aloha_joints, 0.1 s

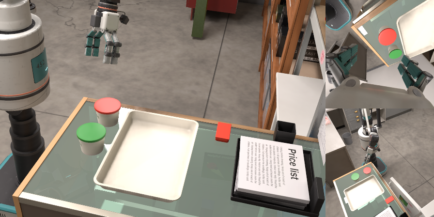R joints 17 21 137 -22 86 -63, 508 -248 1137, -5 -38 -92, 74 -64 22, 120. Torso joints 257. Camera 935 -1333 1771, -15 80 -58, 97 22 5
[0.303, 0.366, 2.395, -0.386, 1.501, -1.108, 1.00, 0.257]

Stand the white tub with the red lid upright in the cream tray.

[0.332, 0.381, 2.402, -0.338, 1.491, -0.986, 1.00, 0.257]
